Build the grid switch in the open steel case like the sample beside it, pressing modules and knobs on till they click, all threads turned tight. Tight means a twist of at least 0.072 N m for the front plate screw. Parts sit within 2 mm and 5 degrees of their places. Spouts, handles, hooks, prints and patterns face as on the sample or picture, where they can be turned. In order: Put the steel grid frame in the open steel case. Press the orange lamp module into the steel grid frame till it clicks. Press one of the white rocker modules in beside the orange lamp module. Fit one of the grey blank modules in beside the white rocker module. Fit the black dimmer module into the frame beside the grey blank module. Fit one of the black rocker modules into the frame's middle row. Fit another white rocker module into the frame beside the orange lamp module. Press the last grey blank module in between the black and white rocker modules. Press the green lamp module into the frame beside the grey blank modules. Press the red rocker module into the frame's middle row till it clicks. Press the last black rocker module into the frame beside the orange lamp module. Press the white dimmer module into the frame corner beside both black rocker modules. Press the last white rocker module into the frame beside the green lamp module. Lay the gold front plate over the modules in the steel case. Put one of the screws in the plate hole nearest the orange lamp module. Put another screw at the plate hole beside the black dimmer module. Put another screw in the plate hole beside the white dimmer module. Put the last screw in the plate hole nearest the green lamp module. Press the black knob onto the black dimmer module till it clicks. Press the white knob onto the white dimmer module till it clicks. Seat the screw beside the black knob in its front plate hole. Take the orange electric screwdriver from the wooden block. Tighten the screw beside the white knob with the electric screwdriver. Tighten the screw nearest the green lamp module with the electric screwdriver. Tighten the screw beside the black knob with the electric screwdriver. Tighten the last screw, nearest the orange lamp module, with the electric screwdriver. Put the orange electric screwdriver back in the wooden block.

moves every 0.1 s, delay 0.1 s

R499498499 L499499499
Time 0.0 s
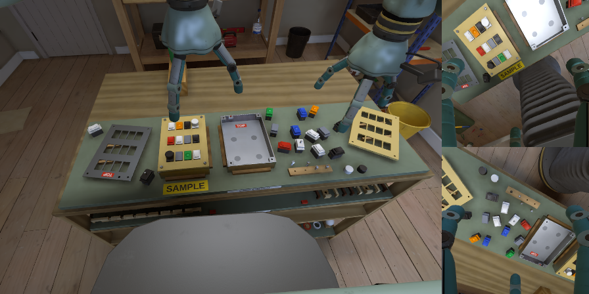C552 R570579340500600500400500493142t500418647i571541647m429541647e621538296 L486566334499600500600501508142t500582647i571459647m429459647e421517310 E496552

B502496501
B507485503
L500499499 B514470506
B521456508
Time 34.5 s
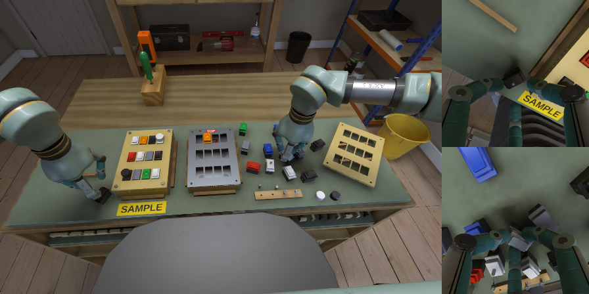C552 R548631344500600500564500423020t500483645i517508646m485508646e608556309 L417621310500600500539500592038t500527647i523487646m477486647e362551267 E496552

R500473499m510496495
R499458499
R494450499500501500500
R479455498500506500500
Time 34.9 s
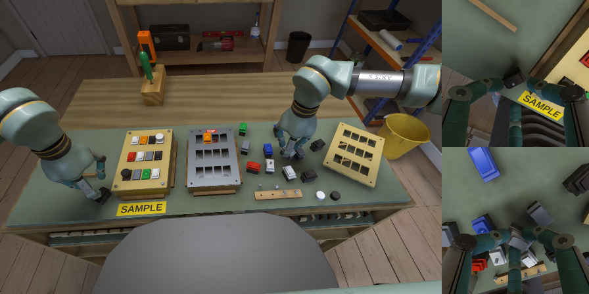C552 R548621344500600500564500423020t500483645i517509646m485508646e608550309 L417621310500600500539500592038t500527647i523487646m477486647e362551267 E496552

R461465498501512500500
R444480497501517500500
R433490497502520500500
R428496496502522501500
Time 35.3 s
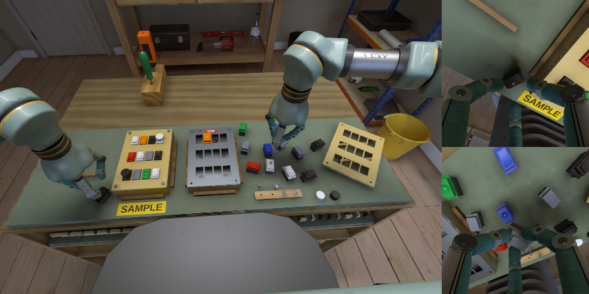C552 R534613343500600501552501415020t500483645i517509646m485508646e599547316 L417621310500600500539500592038t500527647i523487646m477486647e362551267 E496552

R426498496502522501500
R426498495502523501500
R427499496502522501500
R428499496502522502500
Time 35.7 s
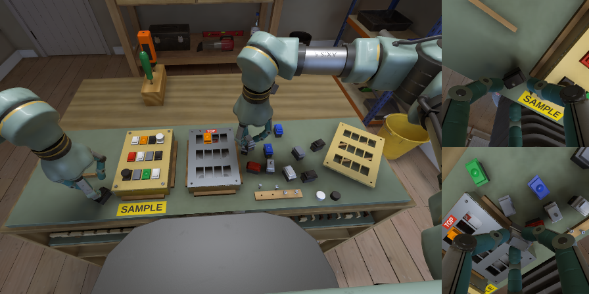C552 R512613342500600503531503405020t500483645i517509646m485508646e580549324 L417621310500600500539500592038t500527647i523487646m477486647e362551267 E496552

R431500496502521502500
R442504496502518502500e443513510
R456510496502514501500e454516506
R473517498e472520502
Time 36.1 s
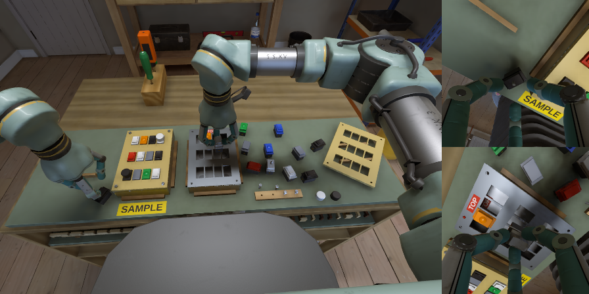C552 R493613341500600505511505401020t500483645i517509646m485508646e563552327 L417620310500600500539500592038t500527647i523487646m477486647e363551267 E496552

R486519499t500505498i489496495m511497495
R495516499
hold
hold
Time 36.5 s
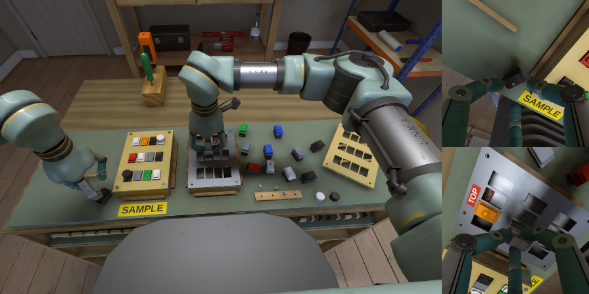C552 R489621341500600506508506400020t500483645i517509646m485508646e559558327 L417622309500600500539500592038t500527647i523487646m477486647e362552267 E496552

hold
R501499499500500500500
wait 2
R501499500499502500500
R501499500498503500500
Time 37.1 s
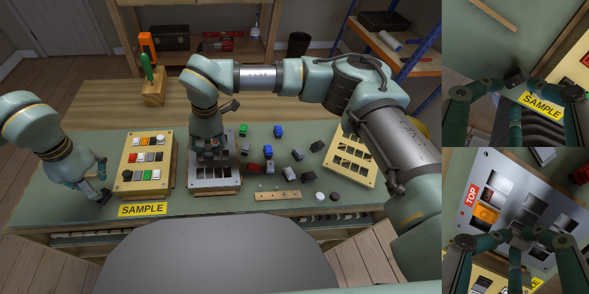C552 R489621341500600506508506400020t500483645i517509646m485508646e559559327 L417622310500600500539500592038t500527647i523487646m477486647e363552267 E496552

R500502500
R500505499
R501508499
R501509499
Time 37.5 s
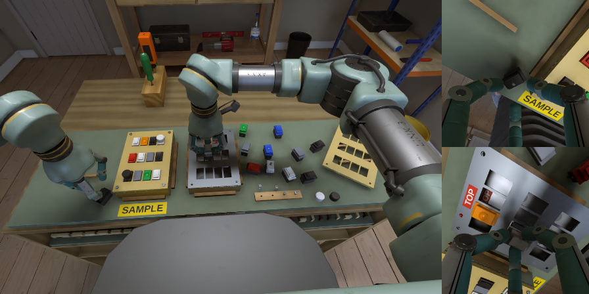C552 R489623341500600504505504400020t500483645i517509646m485508646e558560327 L417622310500600500539500592038t500527647i523487646m477486647e363552267 E496552

R502507499i488497495
hold
R501501499
hold
hold
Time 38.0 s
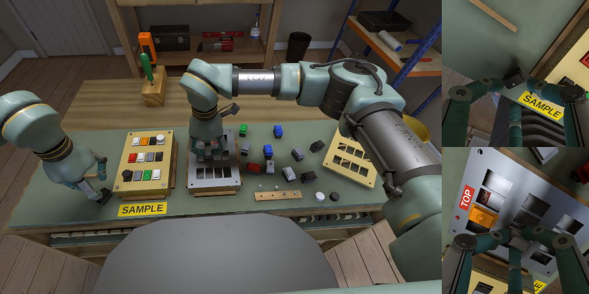C552 R489624342500600504505504400020t500483645i517509646m485508646e558561327 L417622310500600500539500592038t500527647i523487646m477486647e363552267 E496552

R501500499t500504499i491498497m508498497
R501499499t500501500i497499499m503499499
Rt500499500i501500500m499500500
R501498499t500498500i502501500m498501500
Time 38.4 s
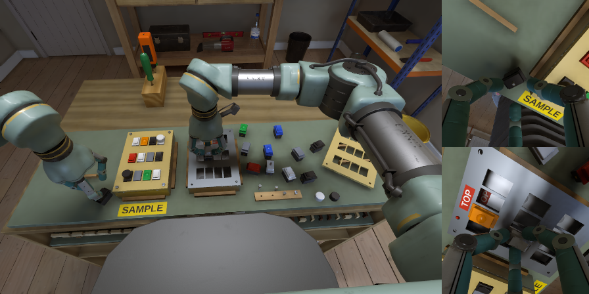C552 R489624342500600504505504400022t500482646i518509646m483508646e558561327 L417622310500600500539500592038t500527647i523487646m477486647e363552267 E496552

Rt500497500i503502500m497502500
Rt500497500
hold
Rt500498500m498502500
R501493499t500498500i501501500m498502500
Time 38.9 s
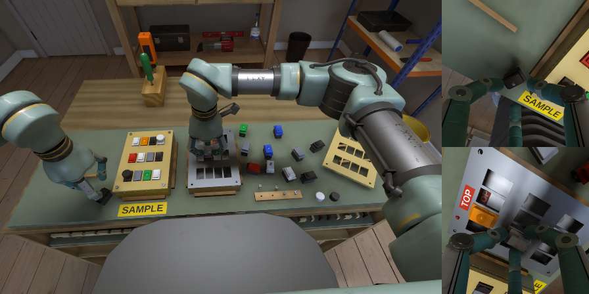C552 R489624342500600504505504400028t500479646i521511646m481510646e558561327 L417622310500600500539500592038t500527647i523487646m477486647e363552267 E496552

R501487499t500497501
R501482499i501501500m498501500
R501482499t500502501i497499501m503499501
R501486498498500500500t500504500i496499500
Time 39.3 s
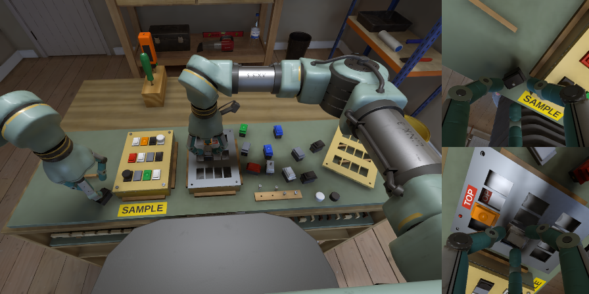C552 R489621342500600504505504400033t500476646i522511646m479512646e558558327 L417622310500600500539500592038t500527647i523487646m477486647e363552267 E496552

R501491498496500500500t500505500i496498500m504498500
R501495498496500500500t500505500i495498500m505497500
R502497497t500504500i496498500m505497500
R502498496t500505500i496498500m505497500
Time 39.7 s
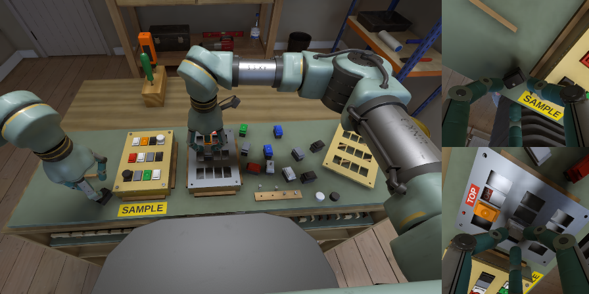C552 R489619341500600501505501400023t500481646i517510647m483510647e558557328 L417622310500600500539500592038t500527647i523487646m477486647e363552267 E496552

R502499495t500505500i495497500m505497500
Rt500505500m505497500
R501501497t500505500i495497500m505497500
R501505499t500505500i495497500m505497500
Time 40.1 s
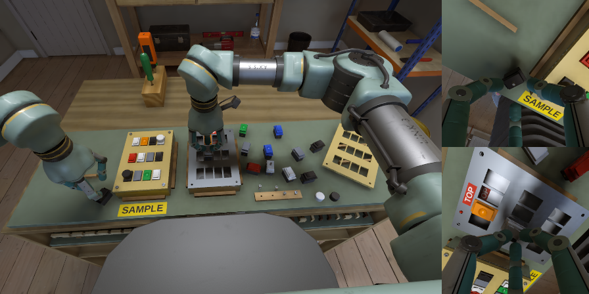C552 R489618340500600500505500400009t500488647i512507647m490506647e558557327 L417622310500600500539500592038t500527647i523487646m477486647e363552267 E496552

R501509499t500505500i495497500m505497499
R501512499t500505500i495497499m505497499
R501513499t500501499i497499498m503498498
R501516499t500504498i495496497m506496497
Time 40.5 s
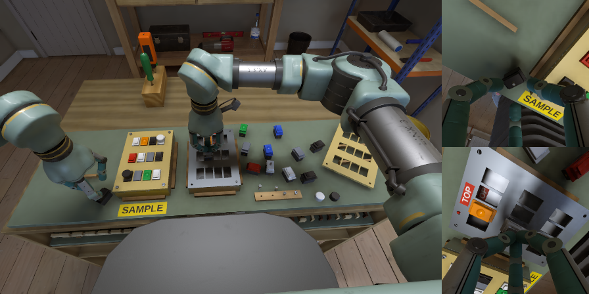C552 R489620340500600500505500400000t500493647i507505647m494505647e558559328 L417622310500600500539500592038t500527647i523487646m477486647e363552267 E496552

R502518500t500505497i493496496m507495496
R501517500t500509496i489494494m511493494
R502519499t500509495i488493493m512492493
hold
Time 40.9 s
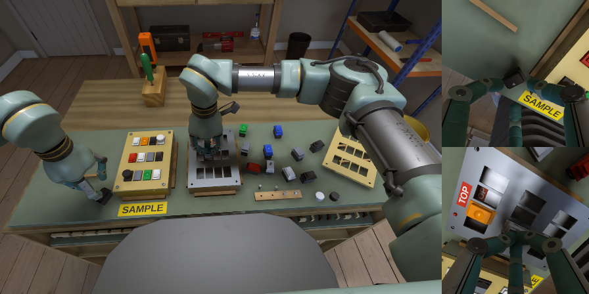C552 R489623341499600501505501400000t500494646i506504646m495504646e558561328 L417622310500600500539500592038t500527647i523487646m477486647e363552268 E496552

hold
hold
R502505499t500509496
R502497499t500508496
R502490499t500502498i495498496m504497496
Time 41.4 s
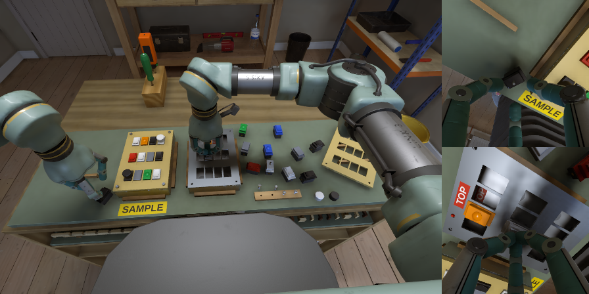C552 R488624341499600501505501400000t500493646i507503646m495504646e558561328 L417622310500600500539500592038t500527647i523487646m477486647e363552268 E496552

R503483499t500489500i507505500m491504500
R505479500500497500500t500481500i516509500m483509500
R508480500500492500500t500482501i516509501m483510501
R509486501500485500500
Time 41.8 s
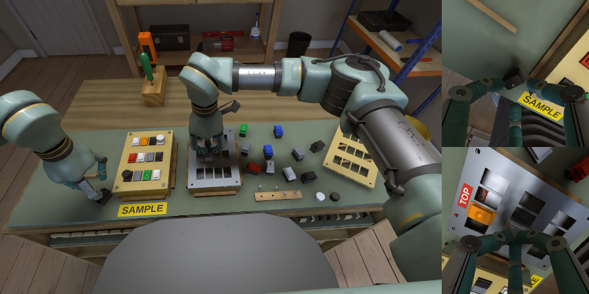C552 R489620340500600500506500400022t500479646i516509646m485509646e559557327 L417622309500600500539500592038t500527647i523487646m477486647e363552267 E496552

R509492502500480500500
R508496502500476500500m498501500
R508498502500474500500
R509498502500473500500
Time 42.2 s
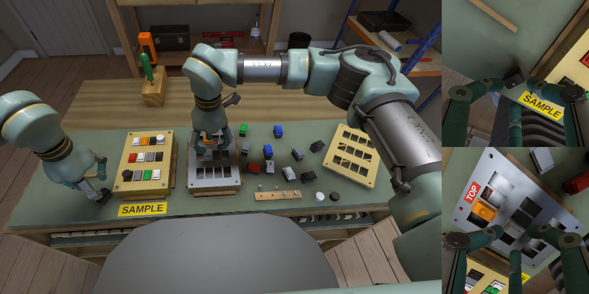C552 R492618341500600500526500404038t500473647i523513646m477514646e561554327 L417622310500600500539500592038t500527647i523487646m477486647e363552267 E496552

R509498501500473500500
R510498501500473500500
R510498501500473500500
R511498502500473500500
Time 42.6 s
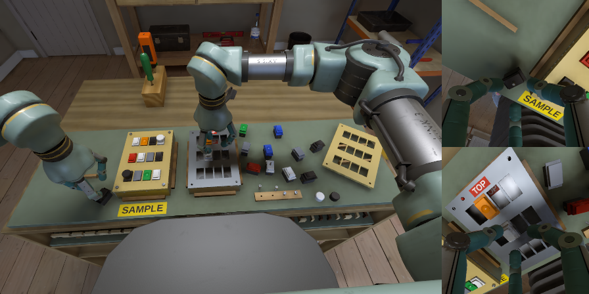C552 R494618342500600500549500413038t500473647i523513646m477514646e563552327 L417622310500600500539500592038t500527647i523487646m477486647e362552267 E496552

R511498503500473500500
R511499503500473500500
R511499503500473500500
R510499502500474500500
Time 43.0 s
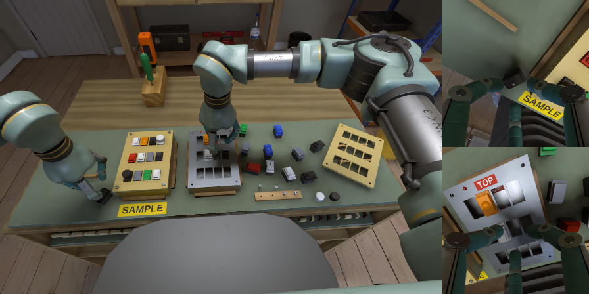C552 R497618343500600500574500433038t500473647i524513646m477514646e566549327 L417622310500600500539500592038t500527647i523487646m477486647e362552267 E496552

R511499502500474500500
R511499502500474500500
R511499502500473500500
R511499502500473500500
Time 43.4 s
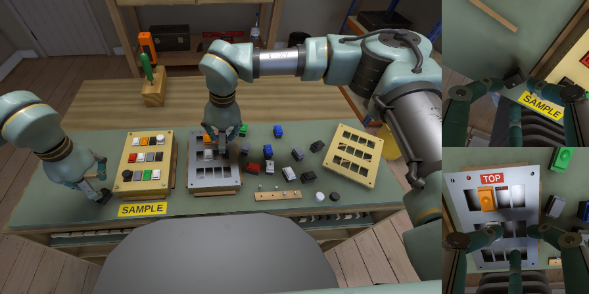C552 R500618344500600500590500456038t500473647i524513646m477514646e568547327 L417622310500600500539500592038t500527647i523487646m477486647e362552267 E496552

R511499503500473500500
R511498503500473500500e506500499
R511498502500473500500e506500499
R511499502500473500500e506500499
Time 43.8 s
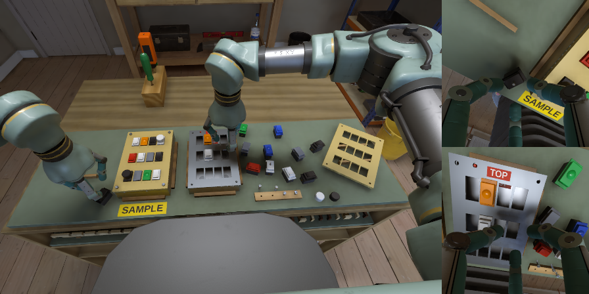C552 R503618345500600500599500483038t500473647i524513646m477514646e570546326 L417622310500600500539500592038t500527647i523487646m477486647e362552267 E496552

R510499502500473500500e507495498
R510499502500473501500
R510499502500473501500
R511498502500473500500
